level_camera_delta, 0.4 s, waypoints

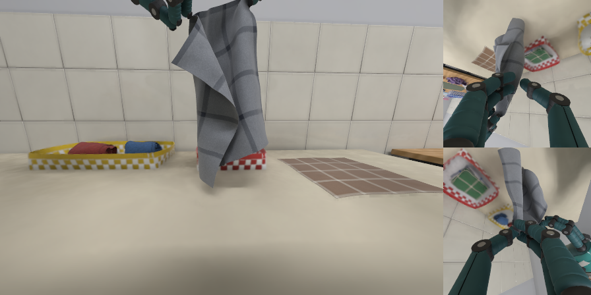R 47 -191 278, -57 80 18, -40 -8 -91, 0, tips 0 -5 146, 12 3 147, -12 6 147. L -66 -138 234, 46 75 47, -73 2 68, 7, tips 0 13 145, 12 -11 146, -12 -11 146. Base. Head -3 12. Camera 934, 0 21 98, 100 0 0

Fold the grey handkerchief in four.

R503498498491514485501t500513493i500489495m500488495 L473501497500514495520t500509500i500491500m500490500 B500500500
